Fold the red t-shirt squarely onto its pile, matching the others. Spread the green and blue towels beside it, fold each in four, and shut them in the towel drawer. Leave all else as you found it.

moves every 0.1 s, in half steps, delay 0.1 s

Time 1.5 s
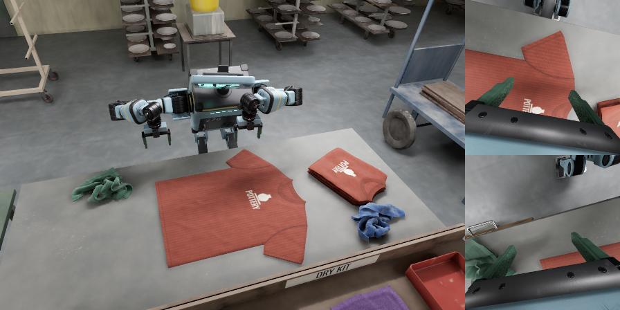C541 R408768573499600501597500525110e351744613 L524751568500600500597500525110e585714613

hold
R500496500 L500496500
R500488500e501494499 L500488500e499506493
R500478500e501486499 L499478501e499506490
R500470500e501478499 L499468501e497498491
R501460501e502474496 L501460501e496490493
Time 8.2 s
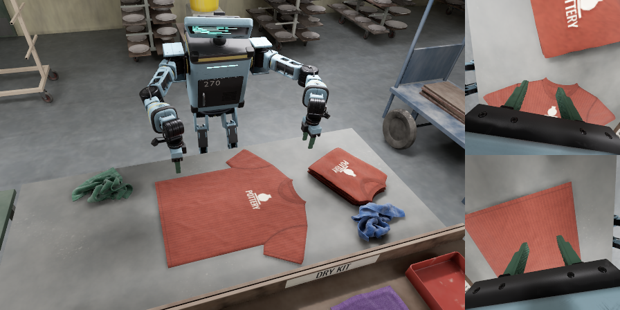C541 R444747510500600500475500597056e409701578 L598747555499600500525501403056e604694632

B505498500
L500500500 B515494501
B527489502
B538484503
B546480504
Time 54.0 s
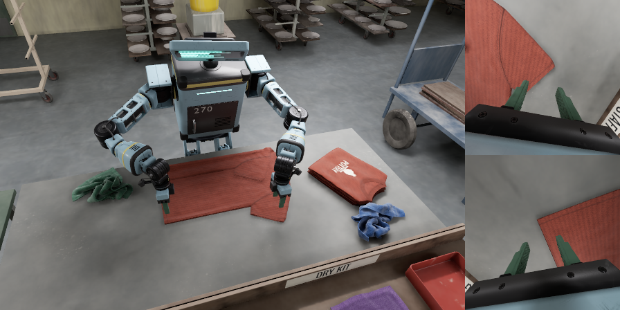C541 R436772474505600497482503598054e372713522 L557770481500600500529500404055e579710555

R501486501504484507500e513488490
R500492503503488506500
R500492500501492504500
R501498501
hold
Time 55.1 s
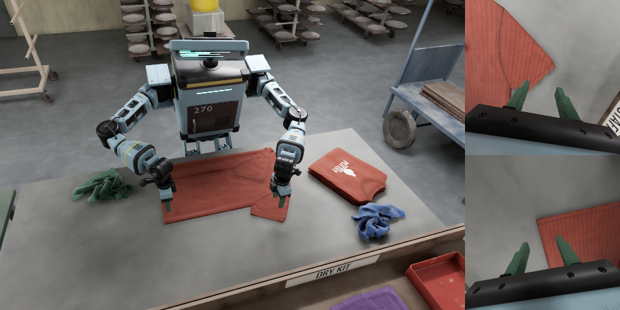C541 R435772475500600500472500596053e374712521 L557772482500600500528500404049e578711556

R491534508 L501540504
R490542510500500500496 L501546504500500500496
R491546508 L501548504
R493548507500500500497 L501550504500500500496
R494548505 L500550503
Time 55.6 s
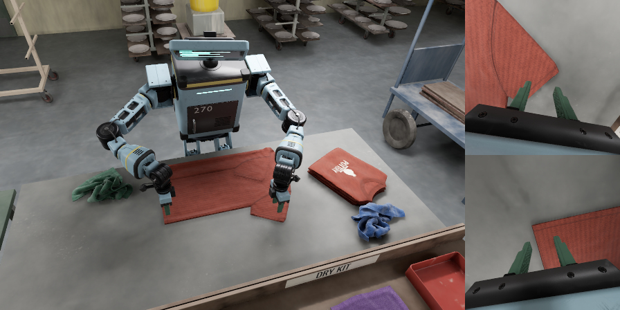C541 R433783477500600500472500596042e373716523 L557784483500600500529500404041e577717556

R496548507500498500497 L500550503
R497548506 L499548501
R499546501e506512500 L500548500
R500540500 L500540500
R500530500 L500532500499500501497
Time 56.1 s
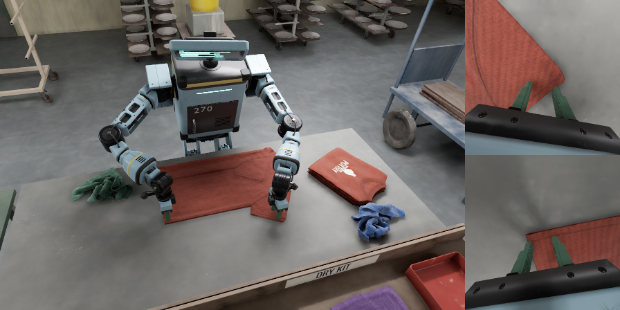C541 R433796478500600500471500596039e374720523 L557798483500600500528500404041e573723556

R500522500 L500520500
R500512500 L501514501
R500506500
hold
L500506500
hold
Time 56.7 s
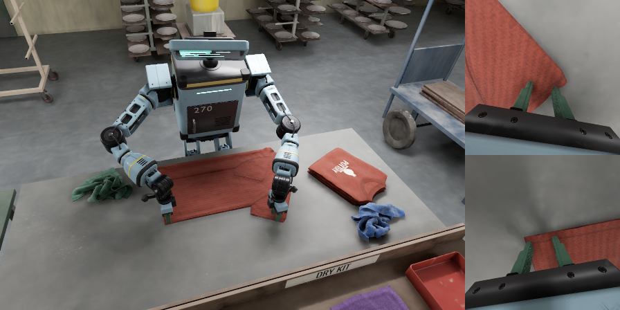C541 R433798478500600500471500596039e375722523 L557799483499600499529500404038e572724556

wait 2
R499506501500500500497 L500506503501500499497
R500506503500500500490 L500506503501500499490
R498506504 L500506503
R498506504501500499495 L500506506500500500496
R498506507 L498506507
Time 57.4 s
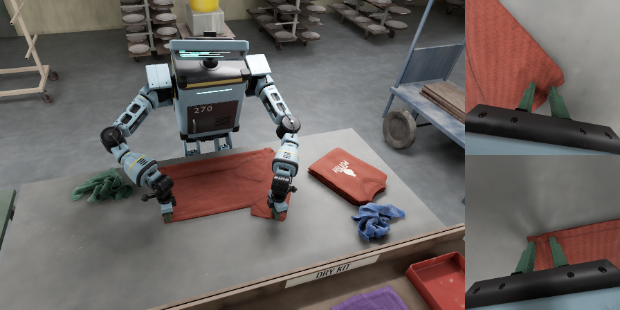C541 R433798478500600500471500596024e374722523 L557799483500600500529500404024e573725557

R498506507500500500494 L498506507501500501494
R497506506 L498506507
R497506506500500500495 L500506506501500499494e507496502
R497506508 L500506508e507496502
R498506507500500500496 L500506508501500501496
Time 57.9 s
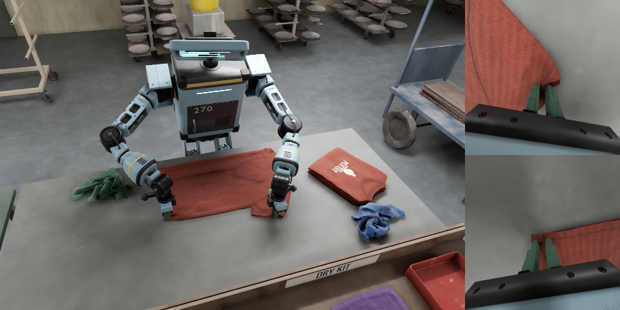C541 R432798480500600500471500596013e373722524 L557799485500600499528499404012e575724557

R498506507 L498506507
R498506507500500500497 L498506507500500500497
R497506508 L498506507
L498506507
R497506506503502500500 L500506506
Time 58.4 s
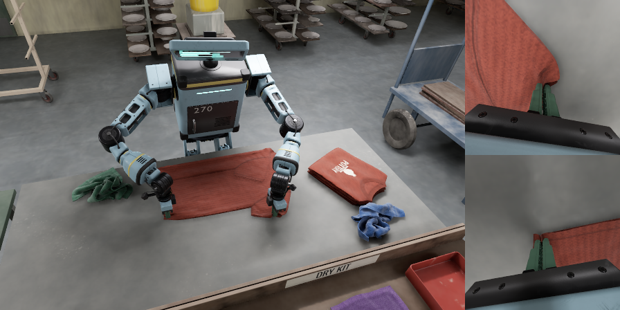C541 R432798481500600499471501596004e372721525 L556799486500600499528499404004e577724559

L500506506
L500506506503498500490
hold
hold
R497504503 L501500501
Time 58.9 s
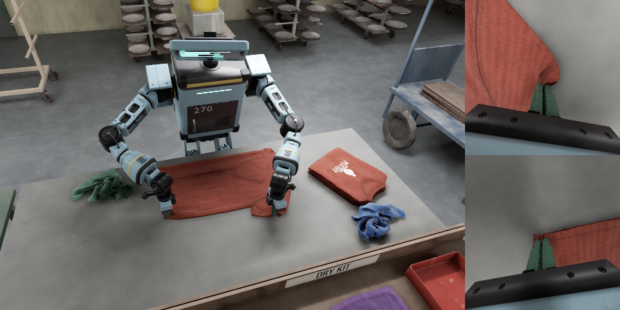C541 R432798481501600500471500596004e372721525 L556799487500600500529500404003e577724559

R497500503 L500492503
R497494503 L498476504500500500500
R499486501500500500500 L498458504
R500480503 L497448508
R500478506497500500500 L495444513497500500500
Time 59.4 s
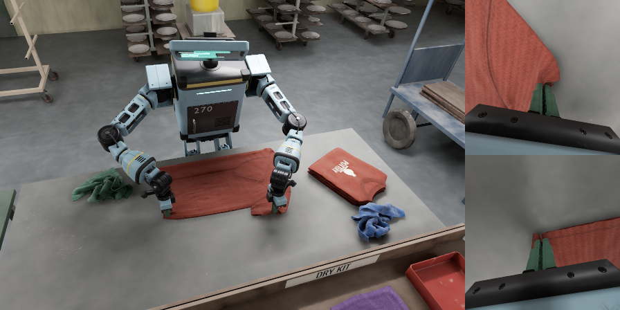C541 R432795482500600500471500596004e371720525 L556791488500600500529500404003e581721560

R498480507496500498500 L494446520496500498500
R497482508494500497500 L494448525494500497500e538472520
R495484510493500498500 L492452529494500497500
R497484511493500498500 L490454534494500500500
R497486511493500498500 L489456538494500500500
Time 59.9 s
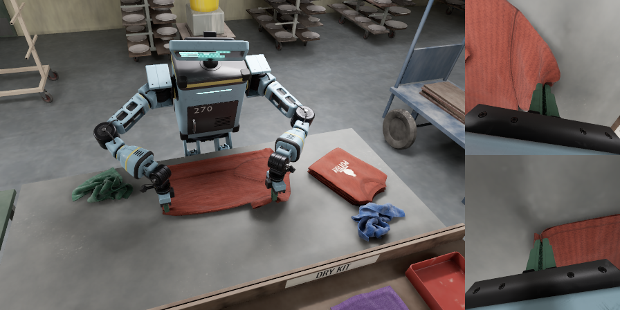C541 R431790484502600494471506596004e366718528 L554777495502600494529494404003e591714566

R497486511493500498500 L489460541493500498500
R495488513494500497500 L487462542493500498500
R495488515494500497500 L486464543493500498500
R495490515492500497500 L486470546493500498500
R497492517492500497500 L486474549493500498500
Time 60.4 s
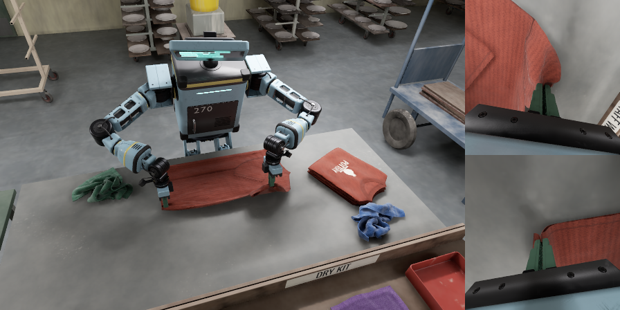C541 R430786489505599486471514595004e361716531 L550766508504599486528485405003e599711573

R497492517493500498500 L486478552493500498500
R497492517492500497500 L486480552492500497500e522488523
R494494517492500497500 L484484553492500497500e519488523
R494496517492500497500 L484486553492500497500
R495494515492500497500 L487490548493500498500
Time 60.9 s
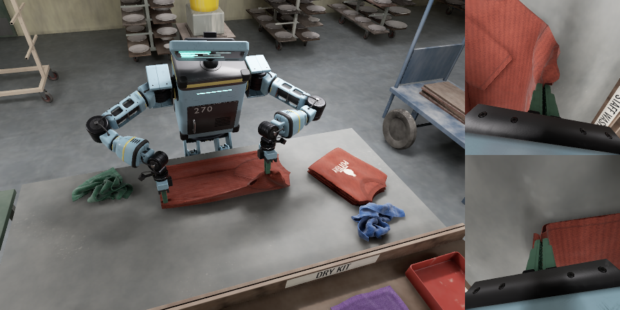C541 R428784493507597478472523593004e356715535 L546761523506597478528477407003e605709580

R497500514493500498500 L489496544496500498500
R498498510 L492496529496500498500
R498500507497500500500 L495498518
hold
hold
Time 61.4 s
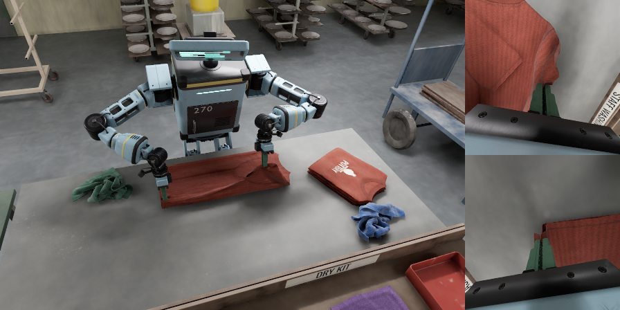C541 R428784495507597475472526592004e354714537 L545760529507597476528475407003e607709583

hold
hold
L500500500499500499500
hold
R501500499 L499500499
R502500496 L500500497 B498500500
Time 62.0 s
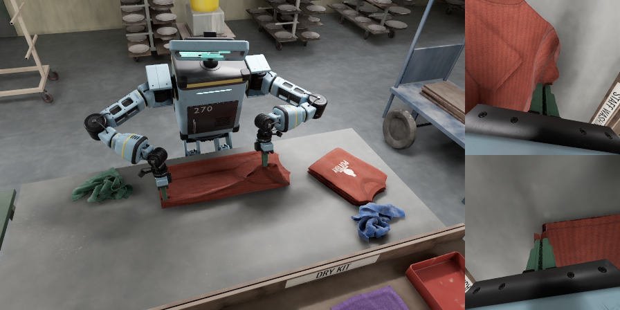C541 R428784495507597475472526593004e355714537 L545760529507597475528474407003e607709583

R502500493 L502500493 B497500500
R502500493 L503500492 B496500500
R503500489 L503500489 B494500500
R505500485 L503500486 B492500500
R505498485 L505500485 B491500500
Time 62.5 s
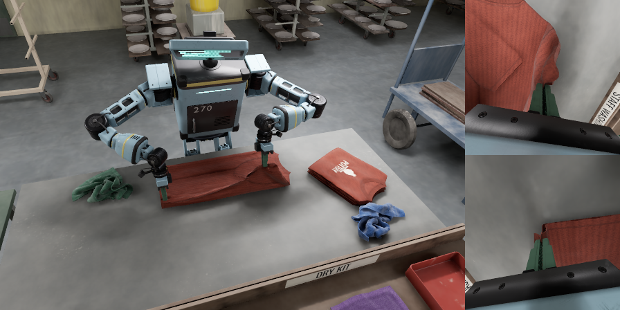C541 R428784495507597475472526593004e355715539 L545760528507597475528474407003e605709584

R503500483 L506500483 B491500500
R506500480 L506500480 B490500500
R506500478e512496486 L506500478 B488500500
R508500476 L506498475 B487500500
R506500475 L508498476 B487500500
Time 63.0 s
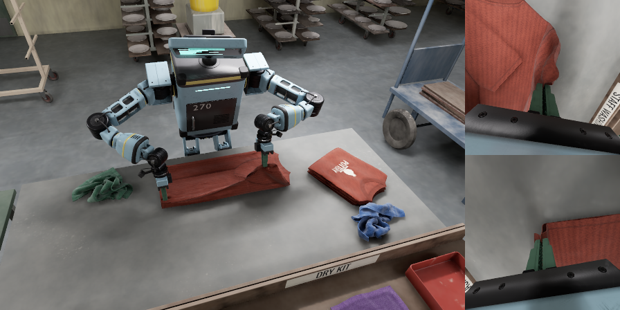C541 R428784495508597475472526593004e356715541 L544760528507597475528474407003e602709588

R508500473 L508500473 B486500500
R508502471 L508502471 B485500500
R508500471 L508500471 B484500500
R509498469 L509498469 B484500500
R508498468 L509500469e493492490 B484500500
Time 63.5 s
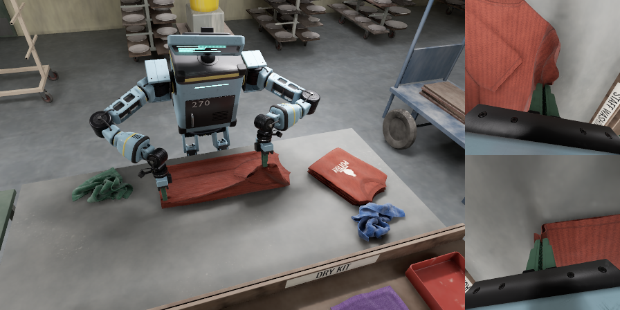C541 R428784495508597475472526593004e358716546 L544760528507597475528474407003e598709594

R508500468 L511500468 B483500499
R509502469 L511500468 B483500499
R509502472 L508500471 B484500500
R508500468 L509498469 B484500500
R508500468 L510500466 B484500500
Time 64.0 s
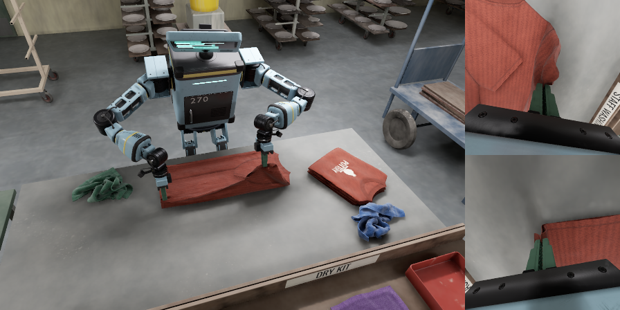C541 R428784495508597475472526593004e361717551 L544760529507597475527474407003e593708599

R509500469 L509500469 B484500500
R509500472 L508498473 B485500500
R508500473 L508498473 B485500500
R508500473 L508500473 B486500500
R506500475 L506502475 B487500500
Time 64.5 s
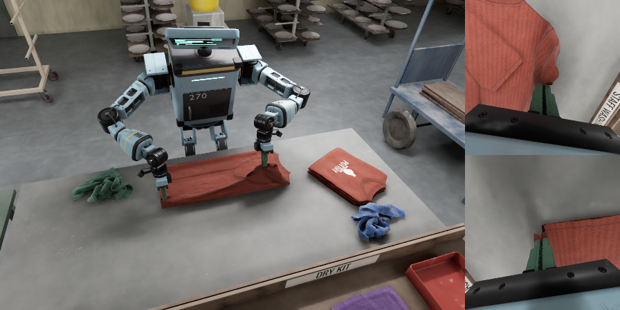C541 R428784495508597476472526593004e364718556 L544760529507597475527474407003e588708604

R506500478 L506500478 B488500500
R505500479 L508500479 B489500500
R506500480 L506500480 B490500500
R506500483 L503500483 B492500500
R503500486 L503500486 B493500500
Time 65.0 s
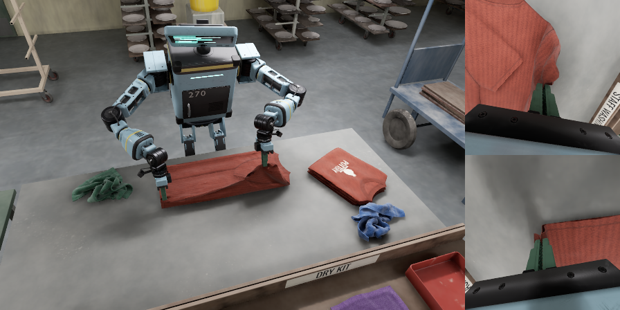C541 R428784495508597475472526593004e367718559 L544760529507597475527474407003e584708606

R502500487 L505500487 B494500500
R503500492 L503500492 B495500500
R502500493 L502500493 B496500500
hold
hold
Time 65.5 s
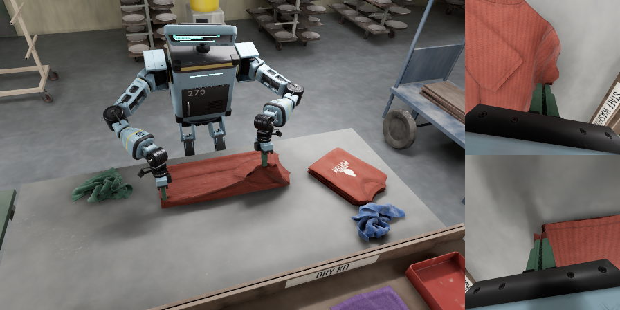C541 R428784495508597475472526593004e368718561 L544760529507597475528474407003e582708608

hold
hold
hold
hold
R500500500
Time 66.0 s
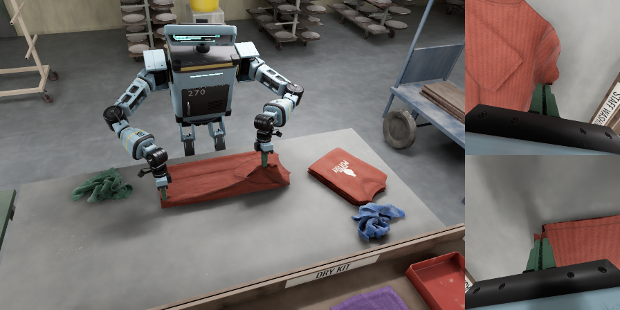C541 R428784495508597475472526593004e368718560 L544760529507597475527474407003e582708608

hold
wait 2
R500500503497500500500 L500500506497500500500
R498500504496500498500 L498500513493500498500
R496500507489500497500 L496502523489500497500
R495498510485500495500 L495504532486500494500
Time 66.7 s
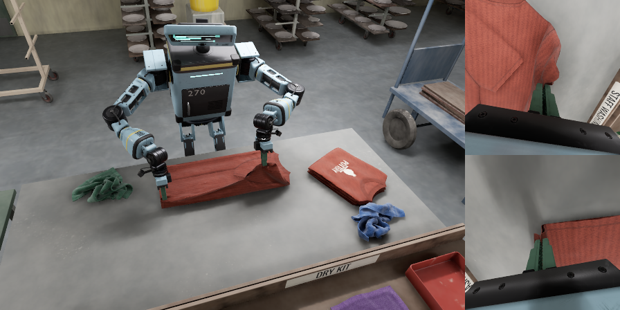C541 R427784496509595471473530591004e365719562 L544760531508595471527469409003e585709610

R495500513482500495500 L492506541483500494500
R495500513478500494500 L490508545478500494500
R494502514476500492500 L491512546478500494500
R494500514476500492500 L491514546478500494500
R495502515478500494500 L490516545478498494500
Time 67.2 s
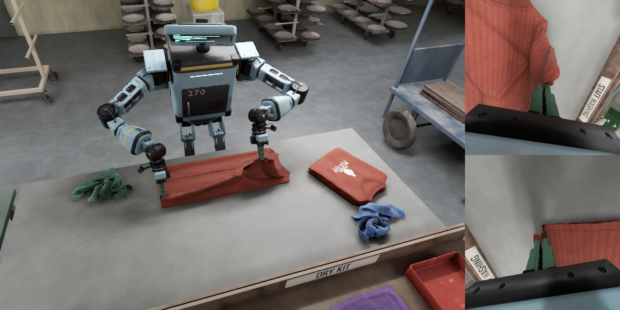C541 R426784499514587452475550583004e356720568 L542763543514587453525451417003e592712621

R495502515478498494500 L490518545476498492500
R497504514479498492500 L490520542479500492500
R497506517480500494500 L490524542480500494500
R498508516483500494500 L490528539482500495500e506522524
R497508514483500494500 L492532538482500495500
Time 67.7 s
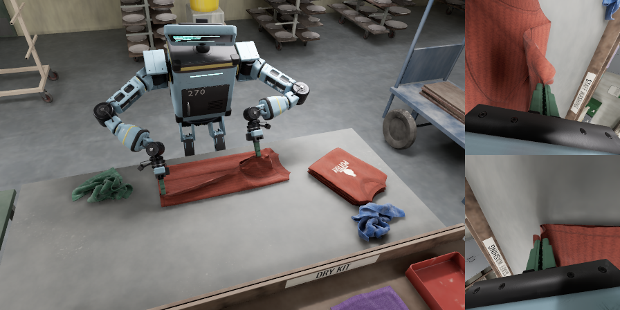C541 R425786504520574435479568571004e350723575 L539770556519574435522432430003e595719629

R495510513482500495500 L492532535483500494500
R497512514482500495500 L492534535483500494500
R497512511485500495500 L492532529483500494500
R498510510487500495500 L492530524486500497500
R498506507492500497500 L495522515492500497500
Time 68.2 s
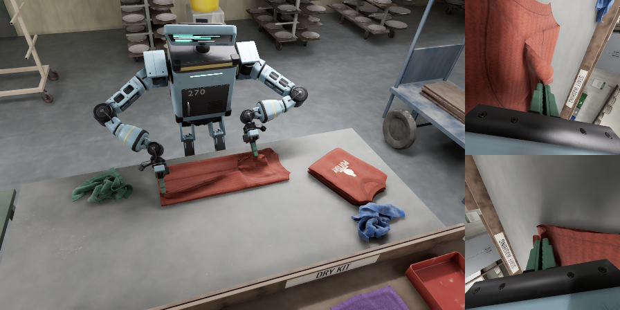C541 R424789507522563426482577561004e347728580 L537778564522564426519423439003e594728634

R500504503496500498500 L498512510494500497500
R500502500 L500506503
L500502500
hold
hold
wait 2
